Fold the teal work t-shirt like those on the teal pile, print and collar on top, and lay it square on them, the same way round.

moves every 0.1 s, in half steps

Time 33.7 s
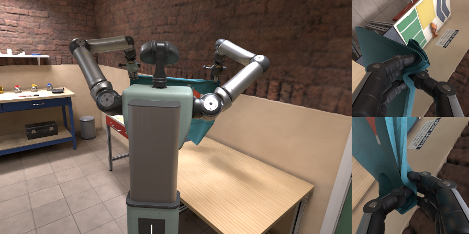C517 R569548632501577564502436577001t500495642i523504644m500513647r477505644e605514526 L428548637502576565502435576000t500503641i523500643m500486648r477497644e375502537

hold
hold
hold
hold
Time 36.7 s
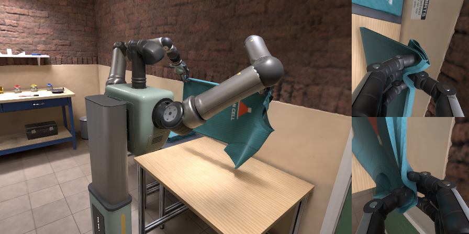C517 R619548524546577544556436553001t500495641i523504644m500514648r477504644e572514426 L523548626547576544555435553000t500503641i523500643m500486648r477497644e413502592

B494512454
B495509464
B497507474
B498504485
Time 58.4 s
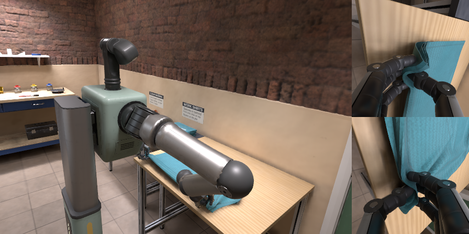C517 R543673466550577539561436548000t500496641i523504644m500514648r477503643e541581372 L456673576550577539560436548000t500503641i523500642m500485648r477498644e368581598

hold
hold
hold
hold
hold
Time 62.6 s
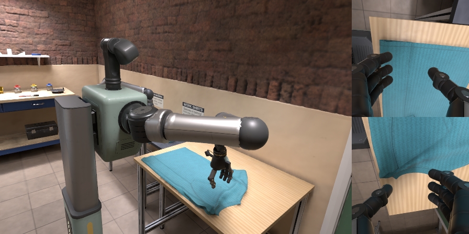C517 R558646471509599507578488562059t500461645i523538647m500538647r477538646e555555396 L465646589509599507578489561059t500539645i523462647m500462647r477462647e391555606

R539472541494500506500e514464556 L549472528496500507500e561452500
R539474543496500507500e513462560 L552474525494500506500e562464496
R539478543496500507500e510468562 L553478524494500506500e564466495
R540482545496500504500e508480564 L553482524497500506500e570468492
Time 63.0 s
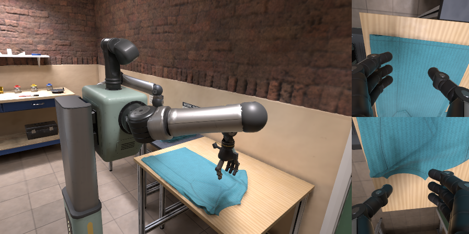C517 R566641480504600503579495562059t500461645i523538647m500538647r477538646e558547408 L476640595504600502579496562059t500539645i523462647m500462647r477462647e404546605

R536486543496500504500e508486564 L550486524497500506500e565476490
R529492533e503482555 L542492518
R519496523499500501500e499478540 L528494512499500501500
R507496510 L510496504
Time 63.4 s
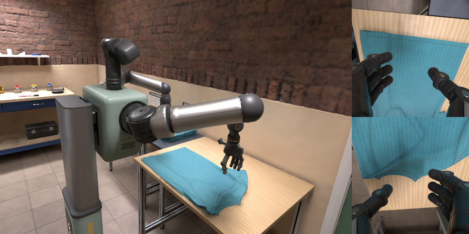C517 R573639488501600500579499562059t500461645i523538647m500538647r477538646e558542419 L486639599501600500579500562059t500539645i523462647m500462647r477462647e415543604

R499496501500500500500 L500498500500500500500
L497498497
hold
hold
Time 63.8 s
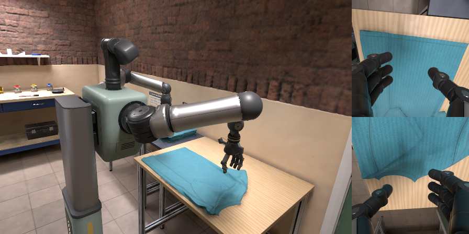C517 R573639489501600500579499562059t500461645i523538647m500538647r477538646e558542420 L486638600500600500579500562059t500539645i523462647m500462647r477462647e416543604

hold
R500500497 L500500497
hold
hold
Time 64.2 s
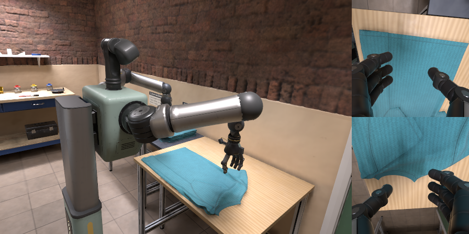C517 R573639489501600500579499562059t500461645i523538647m500538647r477538646e558542420 L486639599500600500579500562059t500539645i523462647m500462647r477462647e416543604

hold
B501500500
B508500500
B520500501
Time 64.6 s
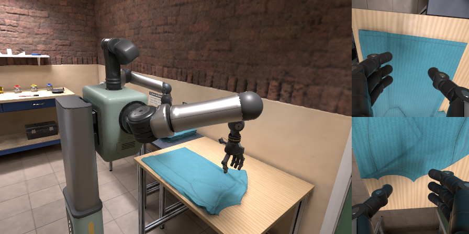C517 R575638489501600500579499562059t500461645i523538647m500538647r477538646e559542421 L487638600501600500579499562059t500539645i523462647m500462647r477462647e417543604

B531500502
R507504504 B539500502
B543500501
B542501501
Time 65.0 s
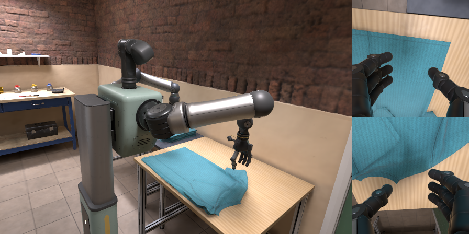C517 R590639502500600500578500562059t500461645i523538647m500538647r477538646e572542431 L502639612500600500578500562059t500539645i523462647m500462647r477462647e429543614

B537501502
B528500502
B518500501
hold
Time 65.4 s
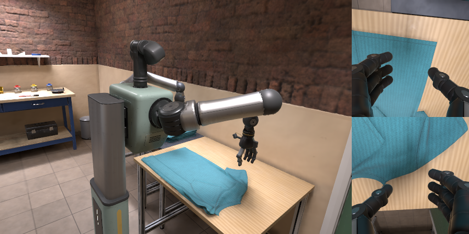C517 R598639509501600500578500563059t500461645i523538647m500538647r477538646e582542439 L509639619500600500578500562059t500539645i523462647m500462647r477462647e438543622

hold
hold
hold
hold
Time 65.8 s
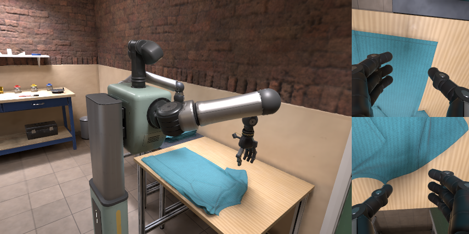C517 R597639508501600500578499563059t500461645i523538647m500538647r477538646e582542439 L508638618501600500578499562059t500539645i523462647m500462647r477462647e438543622

hold
hold
hold
hold
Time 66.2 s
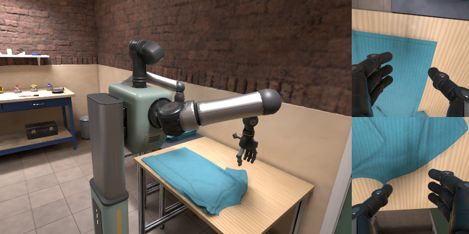C517 R597639508501600500578499563059t500461645i523538647m500538647r477538646e582542439 L509639618500600500578500562059t500539645i523462647m500462647r477462647e438543622

hold
R504510513 L504510502t500499500i500501500m500501500r500501500
R510522531t500501500i500499500m500499500r500499500 L511522506t500498500i500502500m500502500r500502500
R518536552t500504500i500498500m500498500r500498500 L518536511t500497500
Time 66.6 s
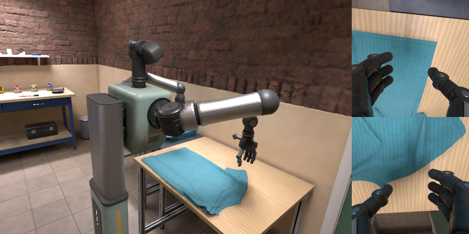C517 R599642513501600500578499563059t500461645i523538647m500537647r477538646e583543443 L511642619500600500578500562058t500538645i523463647m500463647r477463647e440544622

R523542563t500501500i500499500r500499500 L522544515t500489498i500506499m500506499r500506499
R523546569500502500500t500503500i500498500r500498500 L524548514500502500500t500497500i500503500m500503500r500503500
R523546569t500508499i500495500m500495500r500495500 L524548514t500496500i500505500m500505500r500505500
R523546566t500501500i500499500m500499500r500499500e489536587 L522546512t500497500i500502500m500502500r500502500
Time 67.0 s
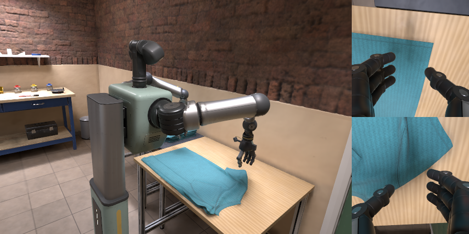C517 R604653528500600499579501562051t500466645i523534647m500534647r477535647e583550461 L516653623500600499579500562048t500533645i523468647m500468646r477468647e447549621

R523546566t500505499i500497499m500496499r500497499e483538587 L522546512t500488498i500506499m500506499r500506499
R525548567t500499500i500499500m500499500r500499500e474544595 L525548512501502499500t500498500i500502500m500502500r500502500
R523544566501502499500e471546592 L524546514t500498500i500505500m500504500r500505500
R518536554 L518536511t500497500i500502500m500502500r500502500
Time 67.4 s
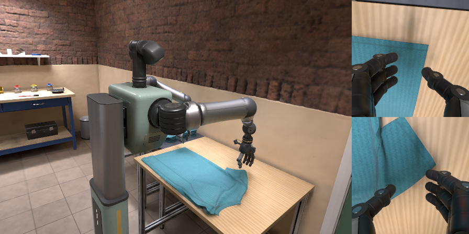C517 R609663543499600500579501561049t500466645i523533647m500533647r477534646e578559480 L522664626500600500579500561039t500528644i523472646m500472646r477472646e455555620

R513524537 L513524505t500488497i500506499m500506499r500506499
R507512516 L506512500t500500501i500501500m500502500r500501500
Lt500496500i500503500m500503500r500503500
Lt500506502i500499501m500499501r500499501
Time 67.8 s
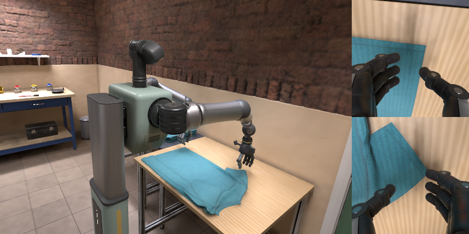C517 R611666547500600500579500561050t500466645i523533647m500533647r477533646e574563488 L523666626500600500579500561031t500523644i523475646m500475646r477475646e457558619

hold
hold
hold
R494506497 L499506499
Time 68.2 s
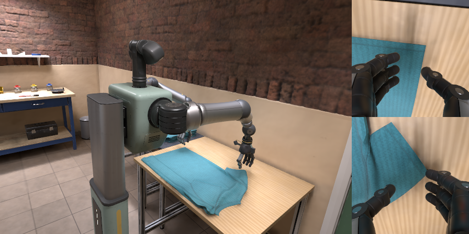C517 R611666547500600500579500561050t500466645i523533647m500533647r477533646e574563487 L523666626501600500579500561036t500527645i523474647m500474647r477474647e457558619

R493514496 L499514499
R489524494 L500524497
R486532494 L500532497501500501500
R486536494 L500536497
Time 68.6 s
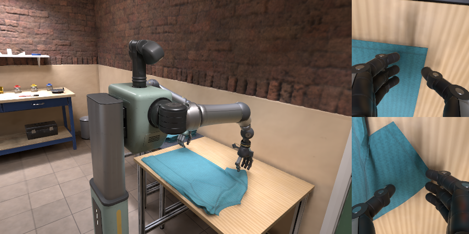C517 R608672546500600500579500561050t500466645i523533647m500533647r477533646e574566487 L523673626500600500579500561036t500528645i523474647m500474647r477474647e459561619

R489536494 L500534497
R489528494 L499526499500500500500
R490518495 L499518499
R493508496 L500508497
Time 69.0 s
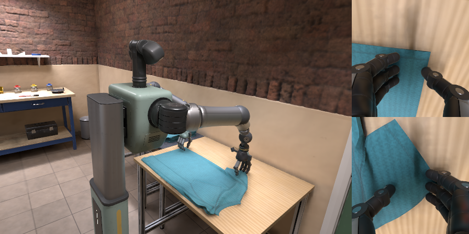C517 R607678546500600500579500561050t500466645i523533647m500533647r477533646e574570487 L523678626499600500579501561036t500528645i523474647m500474647r477474647e461565618

hold
hold
L499498499
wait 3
R497498494
Rm500500499
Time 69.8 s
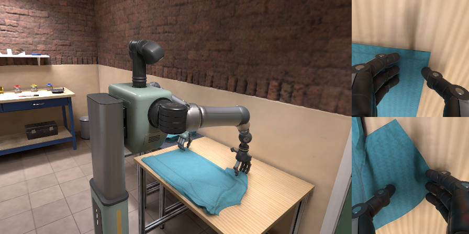C517 R607678546500600500579500561050t500466645i523533647m500533647r477533646e574570487 L524679626500600500579500561036t500528645i523474647m500474647r477474647e461565618

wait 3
Rm500500501
hold
R497500497 L499502499
R497504497 L499504499
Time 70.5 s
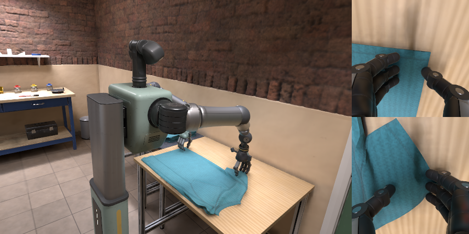C517 R607678546500600500579500561050t500466645i523533647m500533647r477533646e574570487 L524679626500600500579500561036t500528645i523474647m500474647r477474647e461565618

R499504499 L499504496
R499504499 L499502496
L499502499
Rm500501500 L499504499
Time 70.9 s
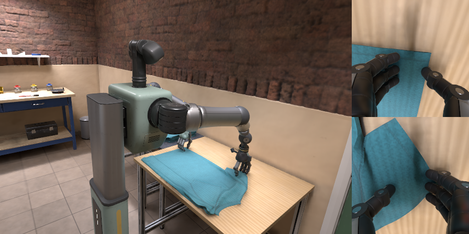C517 R607679546500600500579500561049t500466645i523533647m500532647r477533646e574571487 L524680626500600500579500561036t500528645i523474647m500474647r477474647e462566618

R497504497
L499504499
R497502497
hold
R497504497m500501501
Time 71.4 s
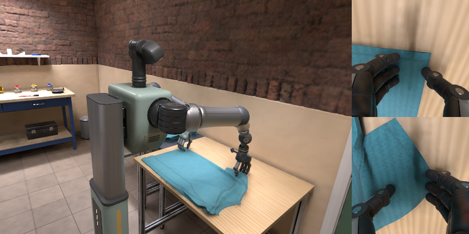C517 R607679546500600500579499561049t500466645i523533647m500533646r477533646e574571487 L524680626499600500579501561036t500528645i523474647m500474647r477474647e462566618

R496504496t500503500i500496500m500497501r500497500
R493502496t500506499i500497499m500498500 L496502496t500491498i500505499m500504499r500505499
R492504494t500518496i500491499m500491499r500491499 Lt500481494i500510498m500510498r500510498
R492504491t500528491i500486497m500485497r500485497 L496504496t500472488i500515496m500515496r500515496
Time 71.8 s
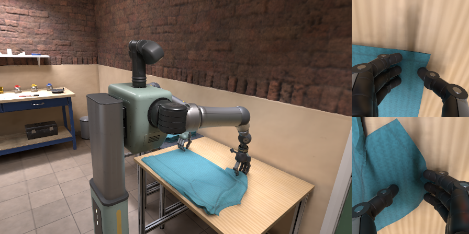C517 R606679545500600501579499561036t500475643i523528646m500529645r477528646e574571486 L523680626499600500579501561020t500517642i523480645m500480645r477480645e462566618

R492502491t500528489i500484496m500483496r500484496 L496502496t500475489i500515496m500515496r500515496
R492502491t500521491i500485496m500484497r500485496 L493500496i500512497m500512497r500512497
R492500491t500513495i500488498m500488498r500488498 L494500497t500491497i500508498m500508498r500508498
R493500493t500506499m500491499 L496500496t500498502i500504500m500506500r500505500
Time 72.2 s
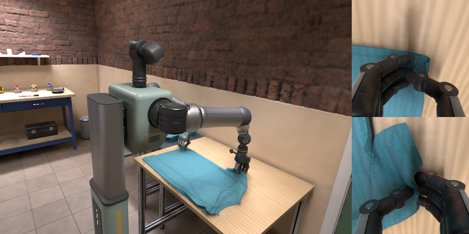C517 R605680544500600500579500561000t500497636i523510642m500515643r477511642e575571485 L522681625500600500579500561000t500499635i523494642m500489643r477493642e461566618

R493502493t500507499i500493500m500490499r500493500 L495500494m500506499
R493502493 L493502496t500500502i500501501m500505499r500501501
R492502491t500510497i500495499m500488497r500494499 L494504497t500492497i500505499m500510497r500505499
R492504491t500511495i500495498m500486496r500494498 L494504497t500489495i500507498m500511496r500507498
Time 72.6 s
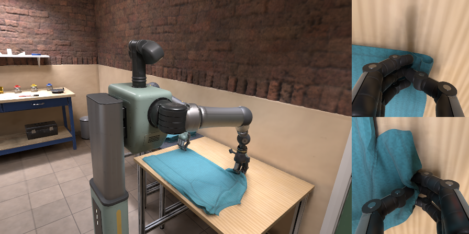C517 R604680543500600501579499561000t500498638i523505642m500515645r477505642e576570483 L522680625500600500579500561000t500500637i523497642m500490645r477496643e460566618

R492506491t500512495i500495499m500485496 L493504496m500512496
R492504491t500512494m500484495r500495498 L492504494t500489494i500505498m500514495r500506498
Ri500496500m500483495r500496499 Lt500489494i500503499
R495506494t500513493i500496499m500482495r500496499 Lt500489494m500515495
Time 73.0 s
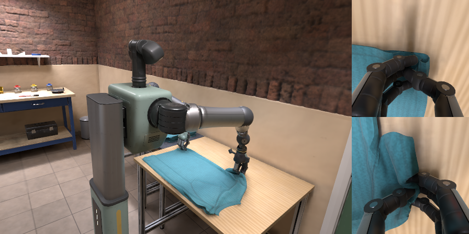C517 R603679543501600501579499561000t500499639i523501642m500516646r477502642e577570482 L521680624500600500579500561000t500498638i523502640m500489645r477501641e459566619

Lt500488494i500502500r500503499
R496504496i500497499m500481494r500497499 Lm500516494
Rt500514492i500497499m500480494r500496499 Lt500488493r500503499
L494504497i500502500m500517494r500504499
Ri500497499m500479493 Lt500488493
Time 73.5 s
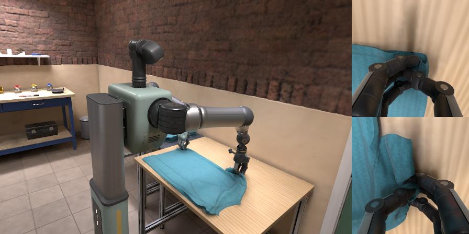C517 R603679543501600501579499561000t500499639i523499641m500516647r477499641e577570482 L521680624500600500579500561000t500498638i523504640m500489646r477502642e459566619

Rt500515491r500497499 L496504498
Lt500487492i500501500m500518493r500504498
Ri500498499m500478493 Li500501500
Rr500497499 Lt500487492m500519493
Ri500498499
Rt500516490
Li500501500
R496506496i500498499 Lt500486491r500503499
Rm500477492
R497506497r500498499
Ri500498499 Lm500520492
R496504496 L496504498t500486491r500503498
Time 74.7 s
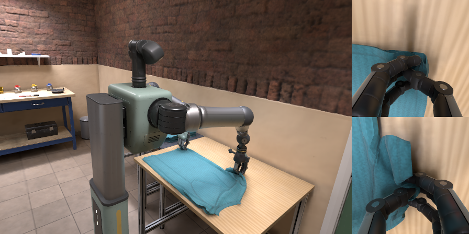C517 R603679543501600501579499561000t500499640i523497641m500516647r477497641e577570482 L521680624500600500579500561000t500497639i523507640m500488647r477504642e459566619

R495500494499500499500 L494502497
R495492494502500496500 L494498497501500499500
R493484493504500496500t500516490i500498500 L493492496503500497500i500501500r500503499
R493476493506500495500m500477491r500498499 L490486493503500494500t500486491
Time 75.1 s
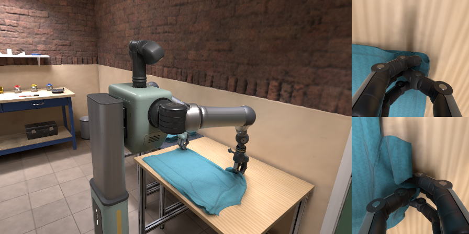C517 R602677542503600502579497561000t500501640i523496641m500516648r477497641e578568479 L521679624501600501579499561000t500497639i523507640m500488648r477505641e458565619

R492472494504500493500 L492482494504500493500m500521491r500503499
R492470494504500493500i500497499m500476490r500498499 L493482493t500486491m500522491
R492472494506500495500 L495484494504500496500i500501499
R495474494506500495500 L495484494503500494500t500486490r500502499
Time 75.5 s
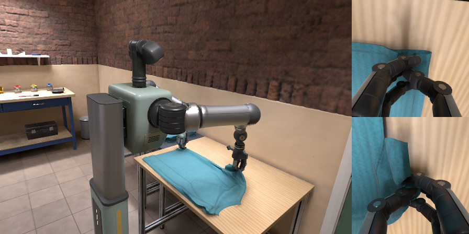C517 R601671541508600506579490561000t500502639i523495641m500517648r477496640e581564472 L519676623505600504579494561000t500496639i523508640m500487648r477506641e453563621

R495480494r500498500 L495486494t500485490
R496486496502500496500 L494492497501500499500r500502499
R496492498t500515491m500475491 L499496499
Rm500475490 L499498499m500523490
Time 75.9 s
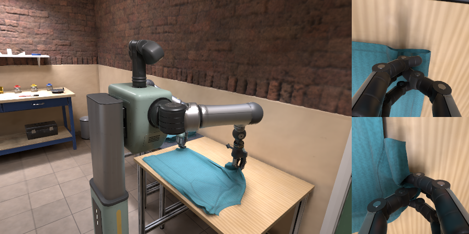C517 R600668541511599508578487561000t500502639i523494641m500517649r477495641e582562470 L519674623506600505579492561000t500496639i523508640m500487648r477507640e451562622

Li500501500r500502499
Rt500515490i500498499m500474489r500498499
hold
Rm500473489
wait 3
L502498496497498503500
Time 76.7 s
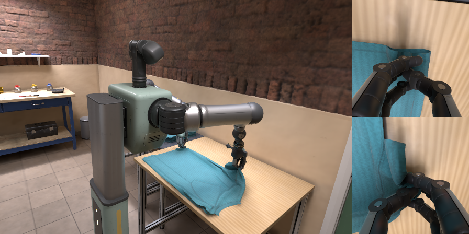C517 R600668541511599508579487561000t500504639i523494640m500517649r477493640e582562470 L519674623506600505579492561000t500496640i523509640m500487648r477507640e451562622

L504496493494498508500t500493494i500494503m500517493r500496502
L506494492491500511500t500515503i500481506m500498498r500477506
L506494492491500511500t500534506i500459507m500486499r500463507
L503496492t500539506i500466505m500478499r500462504
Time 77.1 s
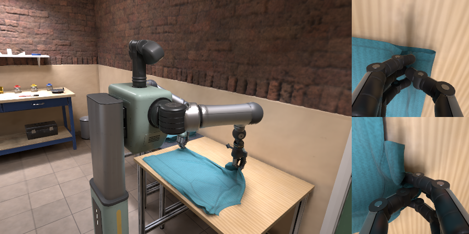C517 R600668541511599508579487561000t500504639i523494640m500517650r477493640e582562470 L520673621499600499579501561004t500506642i523492645m500485647r477489646e456562620

Lt500533504m500478500
Ri500498500 Lt500519500i500485499r500487499
Li500491499
hold
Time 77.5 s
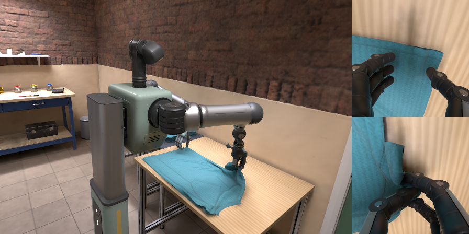C517 R600668541511599508579487561000t500504639i523493641m500517650r477493640e582562470 L520673621499600499579502561055t500537645i523466647m500464647r477464647e457562620

Rm500472489 Lt500502500
L499498499
Ri500499499
Rr500498500
hold
L501504501
L506514503
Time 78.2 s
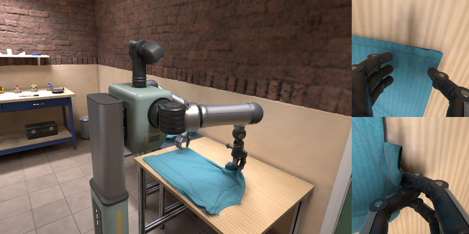C517 R600668541511599508579487561000t500504639i523492640m500517650r477492641e582562470 L520674621499600499579502561058t500538645i523463646m500463647r477463646e457562619

Rt500514490 L511520503499500501500
Rm500472488 L513522505
L508518503
hold
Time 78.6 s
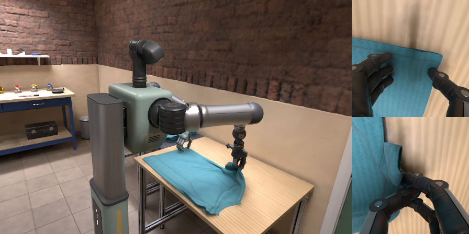C517 R600668541511599508579487561000t500504639i523492640m500517650r477492641e582562470 L523679622498600498579503561058t500538645i523463646m500463647r477463646e461566618

hold
hold
hold
hold
hold
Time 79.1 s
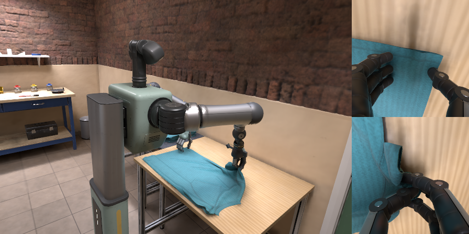C517 R600668541511599508579487560000t500504639i523492640m500517650r477492641e582562470 L523679622498600498579503561058t500538645i523463646m500463647r477463646e461566618

L499500499
L499504499
L499504499
L497504497
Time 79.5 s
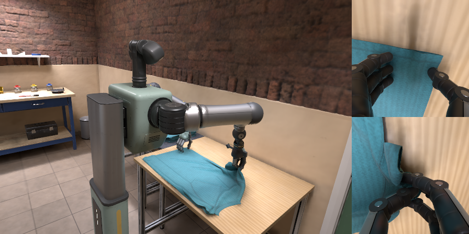C517 R600668541511599508579487561000t500504639i523492640m500517650r477492641e582562470 L523680623498600498579503561058t500538645i523463646m500463647r477463646e461566618

L497504497
L497506497
hold
hold
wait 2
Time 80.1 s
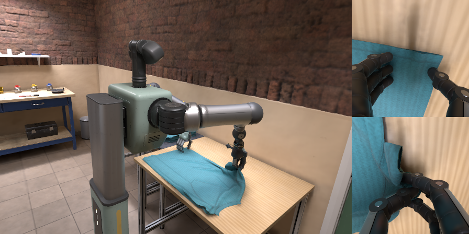C517 R600668541511599508579487561000t500504639i523492640m500517650r477492641e582562470 L523680622498600498579502561058t500538645i523463646m500463647r477463646e461567618

hold
L497504497t500498500i500502501m500502500r500501501
Lt500496499i500502500r500502500
L496504496t500489498i500505499m500506499r500505499
Lt500483497i500509499m500509499r500509499
L494502497t500482497i500510499m500510499r500510499
L494502497t500485497i500510499m500510499r500510499
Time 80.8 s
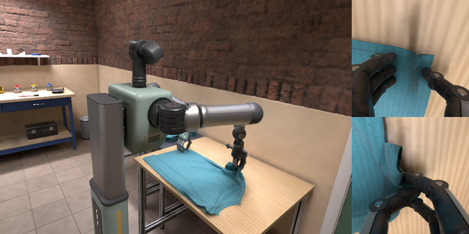C517 R600668541511599508579487561000t500504639i523492640m500517650r477492641e582562470 L522680622498600498579503561037t500525643i523470646m500470646r477470646e461567618

L494504497i500508499m500508499r500508499
Lt500497500i500505500m500506500r500506500
L497502497t500500501
L496502496t500504502i500501501m500501501r500501501
